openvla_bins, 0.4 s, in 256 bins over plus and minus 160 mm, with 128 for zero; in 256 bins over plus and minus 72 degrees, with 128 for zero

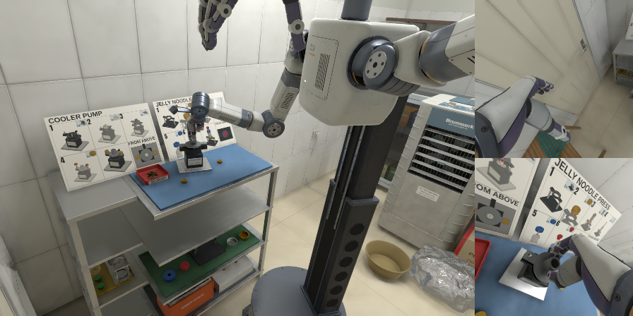R -200 -84 1253, -6 88 47, -30 -46 84, 22, tips 15 29 124, 24 65 125, 6 66 125, -10 42 56, -22 42 51. L 23 -149 348, -6 88 47, 97 -5 22, 96, tips 15 12 123, 21 -106 124, 4 -106 125, -13 -107 122, -28 -104 102. Camera 676, 6 -88 -47

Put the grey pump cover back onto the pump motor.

127 133 131 128 128 128 20 128 128 128 128 128 128 128 128 128 128 128 128 128 128 128 128 128 128 128 128 128 255 128 128 128 128 128 128 128 128 128 128 128 128 128 128 128
